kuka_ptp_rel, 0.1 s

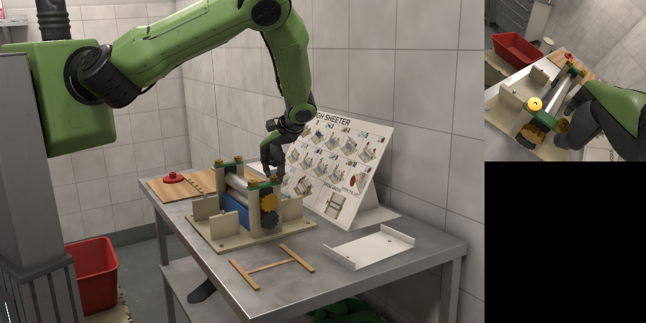R joints -45 127 108 27 70, 428 -287 170, 0 0 -100, 31 95 0, 22, tips 15 22 125, 14 74 125, 6 43 74, -10 40 66. Torso joints 779. Base. Camera -405 -982 533, 69 67 -28, 68 -73 -6

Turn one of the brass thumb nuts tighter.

PTP_REL {A1 -0.20, A2 0.20, A3 -0.18, A4 0.55, A5 -2.01}
GRIP(20.6)
SET_thumb({thumb_x 0.3, thumb_y 2.4, thumb_z -0.9})
